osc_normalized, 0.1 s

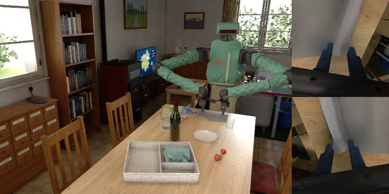R 557 -85 51, -44 -2 -90, 90 5 -44, 30. L 548 91 50, -44 -2 -90, -90 -4 44, 29. Base. Camera 2655 321 811, -87 -40 -30, -42 91 0

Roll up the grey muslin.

[-0.014, -0.006, -0.009, 0.009, -0.086, 0.000, 0.46, -0.020, 0.002, -0.004, -0.003, -0.092, -0.002, 0.46, 0.000, 0.000, 0.000]
